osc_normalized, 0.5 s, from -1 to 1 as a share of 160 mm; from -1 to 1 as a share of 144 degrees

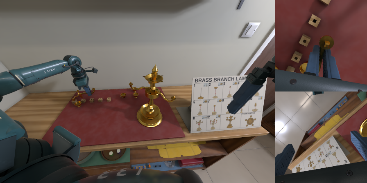R 320 -148 343, 0 0 -100, 0 100 0, 110. L 393 523 119, 7 -6 -100, -69 -72 0, 9. Base. Head 26 37. Camera 107 38 488, 72 35 -60, 44 -90 0

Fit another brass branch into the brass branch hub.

[0.000, 0.000, 0.000, 0.000, 0.000, 0.000, -1.00, -0.202, -0.632, 0.278, -0.003, -0.002, -0.272, 1.00, 0.000, 0.000, 0.000, 0.000, 0.000]
